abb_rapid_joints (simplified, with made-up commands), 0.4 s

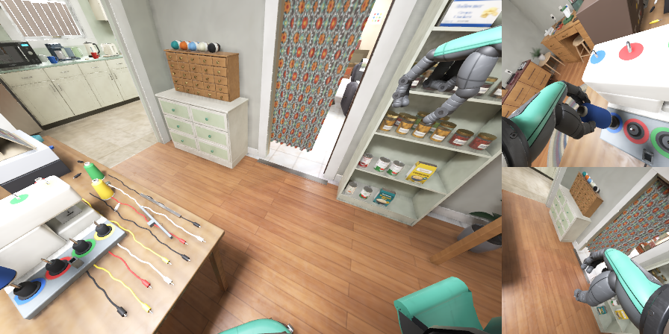R joints 93 113 -47 128 103 -80 20, 314 -398 544, 14 0 -99, 99 0 14, 44, tips 16 17 125, 24 76 125, 6 76 125, -10 40 66, -21 39 59. L joints 40 80 -49 93 45 -88 105, 419 581 208, 0 1 -100, 1 -100 -1, 34, tips 15 -21 124, 23 -70 125, 6 -70 125, -10 -43 56, -22 -42 50. Torso joints 332. Base. Head -15 38. Camera 104 -23 657, 73 -21 -65, -27 -96 1
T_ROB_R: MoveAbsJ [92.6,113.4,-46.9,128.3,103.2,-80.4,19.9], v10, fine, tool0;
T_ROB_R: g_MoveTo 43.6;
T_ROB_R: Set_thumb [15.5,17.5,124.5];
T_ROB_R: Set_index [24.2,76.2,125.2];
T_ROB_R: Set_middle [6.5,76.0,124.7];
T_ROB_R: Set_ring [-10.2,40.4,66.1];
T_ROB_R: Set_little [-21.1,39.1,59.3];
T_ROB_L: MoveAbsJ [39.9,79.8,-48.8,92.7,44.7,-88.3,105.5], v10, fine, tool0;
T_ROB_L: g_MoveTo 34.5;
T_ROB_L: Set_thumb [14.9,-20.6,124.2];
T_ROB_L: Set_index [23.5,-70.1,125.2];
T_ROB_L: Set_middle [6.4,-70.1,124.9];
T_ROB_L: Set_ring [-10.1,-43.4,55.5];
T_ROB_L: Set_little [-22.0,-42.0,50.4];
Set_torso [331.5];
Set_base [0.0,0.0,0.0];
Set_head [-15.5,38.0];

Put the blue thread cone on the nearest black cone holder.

T_ROB_R: g_MoveTo 44.0;
T_ROB_R: Set_thumb [15.5,17.3,124.5];
T_ROB_R: Set_index [24.2,76.3,125.2];
T_ROB_R: Set_middle [6.4,75.5,124.7];
T_ROB_R: Set_ring [-10.3,40.5,65.4];
T_ROB_R: Set_little [-20.6,38.9,59.1];
T_ROB_L: MoveAbsJ [39.3,79.5,-49.1,92.3,44.3,-87.5,106.0], v20, fine, tool0;
T_ROB_L: g_MoveTo 19.6;
T_ROB_L: Set_thumb [16.6,-40.3,119.8];
T_ROB_L: Set_index [22.8,-59.8,123.3];
T_ROB_L: Set_middle [6.2,-60.8,122.0];
T_ROB_L: Set_ring [-10.2,-43.7,55.4];
T_ROB_L: Set_little [-21.6,-42.1,50.3];
